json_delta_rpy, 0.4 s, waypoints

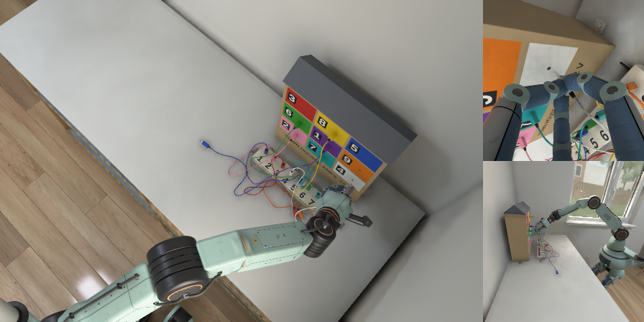R 678 -336 136, 80 -1 -59, -58 21 -79, 1, tips 0 -3 143, 10 3 145, -11 3 145. Base. Camera 191 -310 1284, 32 21 -92, 58 -81 1

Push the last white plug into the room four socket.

{"arm": {"position": {"x": 4.4, "y": 1.6, "z": 2.6}, "rotation": {"roll": -0.3, "pitch": 0.1, "yaw": 0.4}, "grip": 0.04, "thumb": {"thumb_x": 0.0, "thumb_y": 9.9, "thumb_z": -6.1}, "index": {"index_x": -20.9, "index_y": -9.9, "index_z": -13.8}, "middle": {"middle_x": 21.3, "middle_y": -9.1, "middle_z": -14.0}}, "base": {"forward": 0.1, "left": 0.0, "turn_left": 0.0}}
